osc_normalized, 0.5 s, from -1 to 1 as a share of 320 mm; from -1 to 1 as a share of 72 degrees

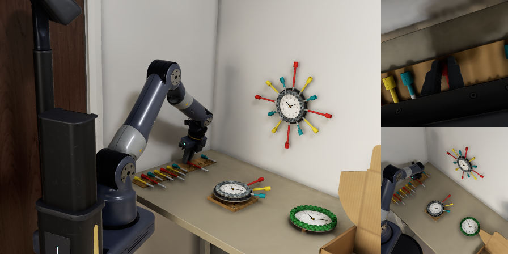R 607 -15 822, 13 31 -94, 92 -38 0, 14. Camera -1163 -767 1607, 88 37 -31, 40 -92 4

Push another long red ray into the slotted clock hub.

[-0.030, -0.046, 0.152, 0.000, 0.000, -0.058, 0.83]
